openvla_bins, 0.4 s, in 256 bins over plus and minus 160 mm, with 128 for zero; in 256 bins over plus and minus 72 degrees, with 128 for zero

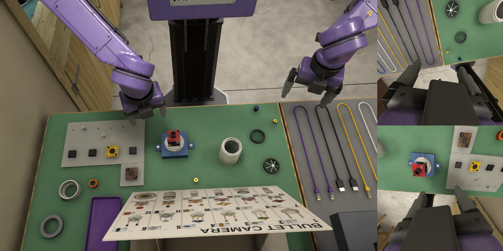R -112 -27 748, 1 39 92, -95 30 -12, 72. L 315 -78 743, 0 47 88, -94 -29 16, 94. Base. Camera 796, 0 -46 -89

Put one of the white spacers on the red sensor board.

64 136 153 128 152 182 195 128 128 128 128 128 128 255 128 128 128
